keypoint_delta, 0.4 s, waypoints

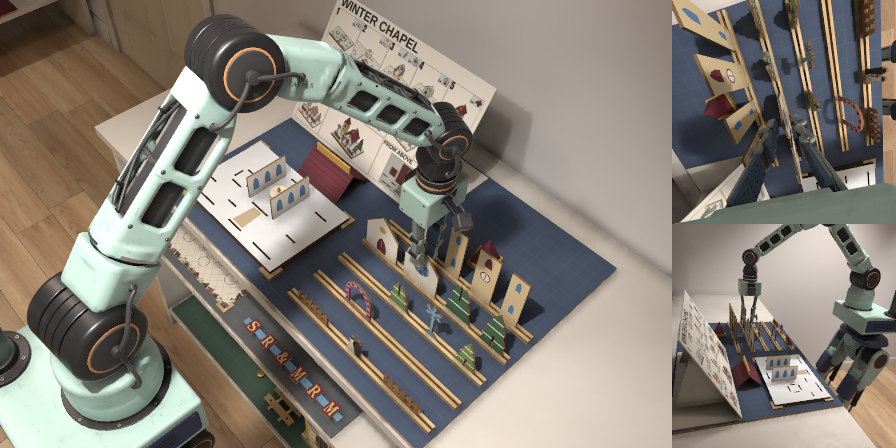R 153 977 747, 0 100 0, -75 0 -66, 22. Base. Camera 1914, 0 77 64, 100 0 0

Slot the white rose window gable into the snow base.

R500500500484500486516500514 B500500500
